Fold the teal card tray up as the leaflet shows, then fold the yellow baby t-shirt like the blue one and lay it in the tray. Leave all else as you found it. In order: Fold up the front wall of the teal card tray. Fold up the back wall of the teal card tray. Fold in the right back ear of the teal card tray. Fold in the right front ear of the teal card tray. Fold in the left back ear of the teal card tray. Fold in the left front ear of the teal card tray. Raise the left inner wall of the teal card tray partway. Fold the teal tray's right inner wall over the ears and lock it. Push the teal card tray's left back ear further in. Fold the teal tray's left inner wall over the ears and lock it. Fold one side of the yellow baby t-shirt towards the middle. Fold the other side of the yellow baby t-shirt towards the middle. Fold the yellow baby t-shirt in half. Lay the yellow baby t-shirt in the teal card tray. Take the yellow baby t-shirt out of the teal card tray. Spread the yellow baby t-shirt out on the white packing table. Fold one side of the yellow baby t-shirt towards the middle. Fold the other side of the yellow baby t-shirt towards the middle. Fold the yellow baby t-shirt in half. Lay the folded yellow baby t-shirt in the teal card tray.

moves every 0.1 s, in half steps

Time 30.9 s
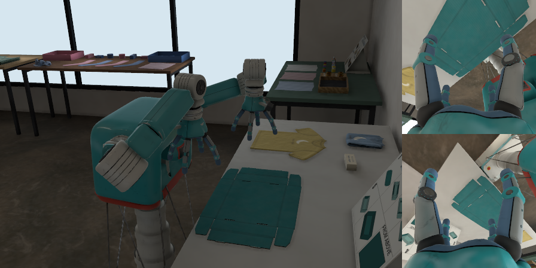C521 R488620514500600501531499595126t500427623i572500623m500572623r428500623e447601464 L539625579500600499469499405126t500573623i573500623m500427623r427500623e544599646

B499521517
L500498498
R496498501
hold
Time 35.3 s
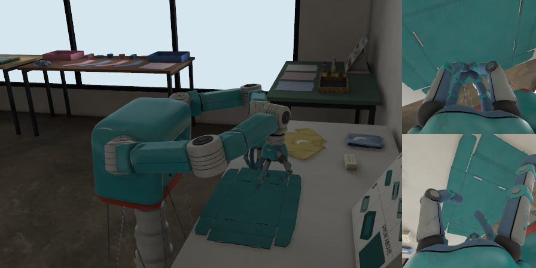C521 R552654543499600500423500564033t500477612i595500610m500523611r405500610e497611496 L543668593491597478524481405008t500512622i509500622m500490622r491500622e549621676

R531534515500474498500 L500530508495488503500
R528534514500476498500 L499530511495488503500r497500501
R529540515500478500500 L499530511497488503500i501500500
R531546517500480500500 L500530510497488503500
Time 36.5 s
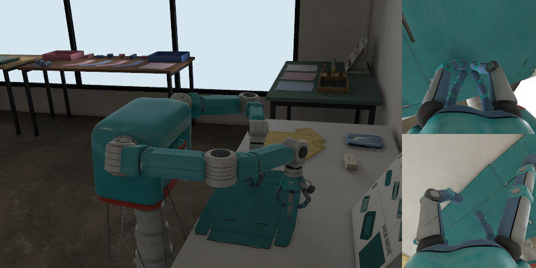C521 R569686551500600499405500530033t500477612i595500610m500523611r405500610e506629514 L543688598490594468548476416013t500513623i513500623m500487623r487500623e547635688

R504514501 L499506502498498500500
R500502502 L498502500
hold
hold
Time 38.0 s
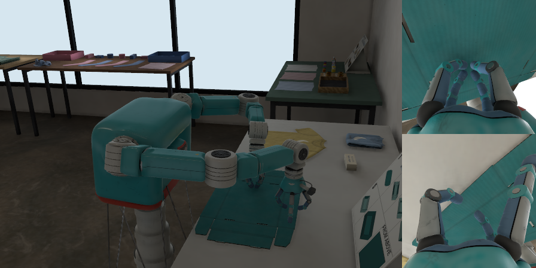C521 R569687551500600500405500530033t500477612i595500610m500523611r405500610e507630514 L543689599490594467549476416013t500513623i513500623m500487623r487500623e546636689

L498512500
L498512500
L498512500
L498512500
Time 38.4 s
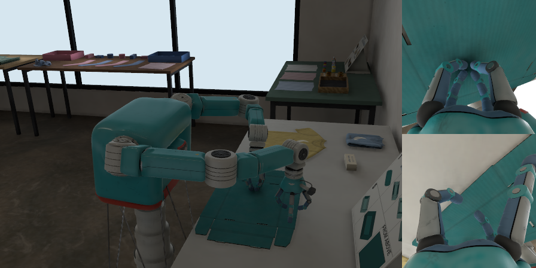C521 R569687551500600500405500530033t500477612i595500610m500523611r405500610e507630514 L543693598490594467549475416012t500513623i512500623m500487623r487500623e546638688

L498512500
L498512500
L498512500i503500501
Li504500502m500497502
L498510500m500496503
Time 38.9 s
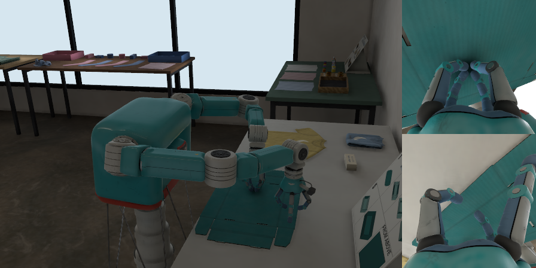C521 R569687551500600500405500530033t500477612i595500610m500523611r405500610e507630514 L543693598491594467549475416010t500513623i510500621m500490621r487500623e546638688

L498510500i505500503m500495503
Li506500504m500494504
L498512500
Li507500504m500493504
L498512500i508500504m500492504
Li509500505m500492505
L498510500m500491505
Li510500505m500490505
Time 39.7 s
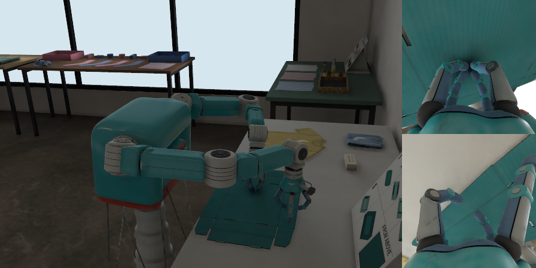C521 R569687551500600500405500530033t500477612i595500610m500523611r405500610e507630514 L544693599491594467549475416010t500513623i510500622m500490622r487500623e546638689

hold
Li511500505m500489505
Li512500505m500488505
Li513500505m500487505
hold
Ri504500496m500503505r496500496 Li514500505m500486505
Rm500516505 Lm500485505
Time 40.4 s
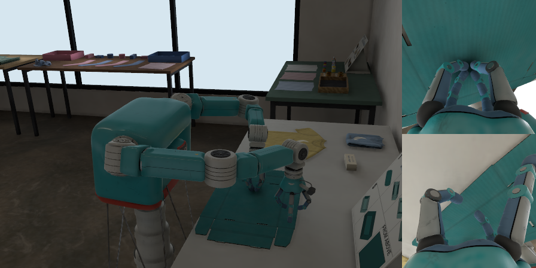C521 R569687551500600500405500530034t500477612i595500609m500524613r405500609e507630514 L544693599491594467549475416010t500513623i510500622m500490622r487500623e546638689

Ri504500496m500515505r496500496 Li515500506
Rm500519503 Li516500506m500484506
Rm500519502
Rm500520500 Li517500506m500484506
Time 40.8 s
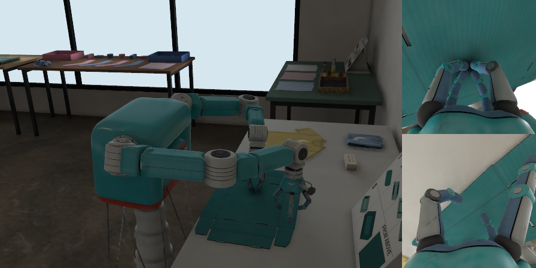C521 R569687551500600500405500530054t500477612i597500607m500544619r403500607e507630514 L544693598491594467549475416011t500513623i511500622m500489622r487500623e546638688

Rm500520498 Lm500483506
Rm500518498 Li518500506
Rm500513498 Lm500482506
Rm500510499 Li519500506
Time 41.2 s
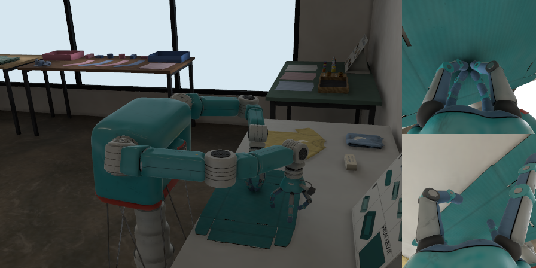C521 R569687551500600500405500530074t500477612i598500607m500565617r402500607e507630514 L544693598491594467549475416011t500513623i511500622m500489622r487500623e546638688

Rm500508499 Li519500506m500482506
Rm500507499 Li519500506m500481506
Rm500507499 Li519500506
Rm500507499 Li520500506
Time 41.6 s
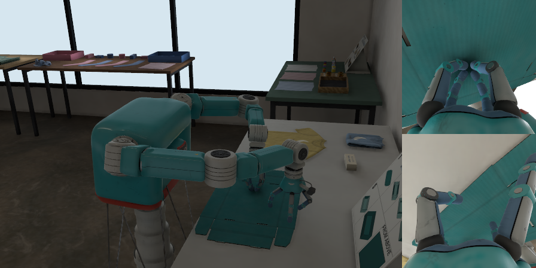C521 R569687551500600500405500530084t500477612i598500607m500575616r402500607e507630514 L544693598491594466549475416012t500513623i512500622m500488622r487500623e546638688

Rm500507499 Lm500481506
R500500500m500507498 Li520500506
Rm500507498 Lm500481506
Rm500507497 Li520500506
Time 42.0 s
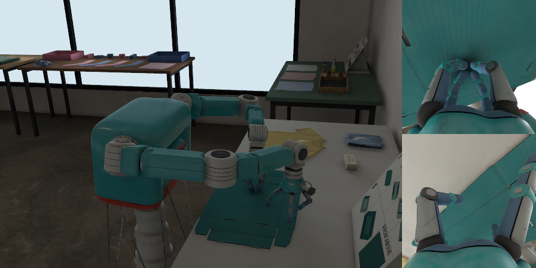C521 R569688551500600500405500530094t500477612i598500607m500584614r402500607e507630514 L543693598491594466549475416012t500513623i513500623m500487623r487500623e546638688

Rm500507497
Rm500506497 L499512502m500481506
R500500500500500502500m500506497 Li520500506
R500508492503500505500m500506496 Li520500506m500481506
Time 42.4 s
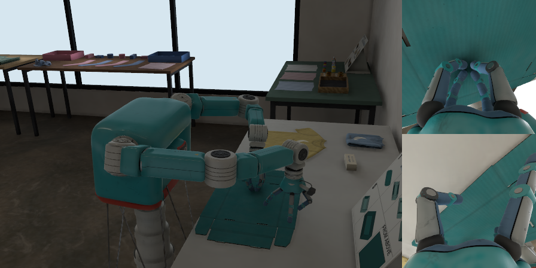C521 R569688551500600500405500530102t500477612i598500607m500593610r402500607e507630515 L544692598491594466549475416013t500513623i513500623m500487623r487500623e546638688

R499516486504500509500m500506496 Lm500481506
R499522482502502510500
R500522484502502510500 L497514505
R500512490 L497512505
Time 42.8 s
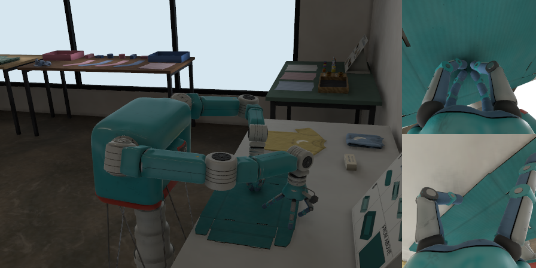C521 R569692547493600502405492531108t500477612i598500607m500599606r402500607e507633516 L544692598491594466549475416014t500513623i514500623m500486623r487500623e546638688

R499502496500500502500
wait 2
Li518500505m500483505
hold
R500500500 Li517500505
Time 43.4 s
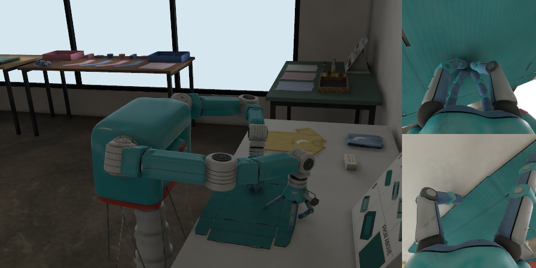C521 R569693547492600503405491531108t500477612i598500607m500599606r402500607e507634517 L544692598491594466549475416014t500513623i515500624m500486624r487500623e546638688

R500502500
hold
R500502502 Li516500505m500484505
R500502502
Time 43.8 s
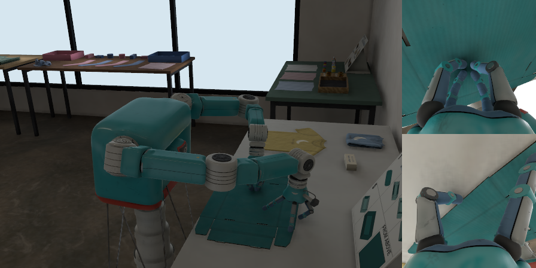C521 R569694547492600503405492531108t500477612i598500607m500599606r402500607e507634517 L544692598491594466549475416014t500513623i515500624m500486624r487500623e546638688

R498502500
R498502500
R500502500 Li515500505
R500502500 Lm500485505
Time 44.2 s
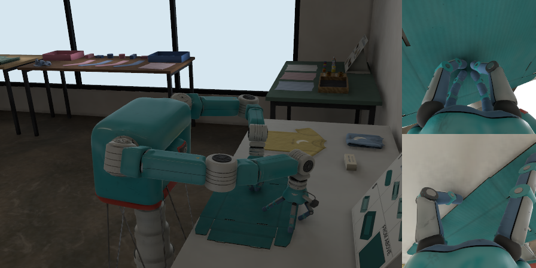C521 R569694547492600503405492531108t500477612i598500607m500599606r402500607e507634517 L544692598491594466549475416014t500513623i515500624m500486624r487500623e546638688

R500502500
R500502500
R500502502 Li514500505
R500502502
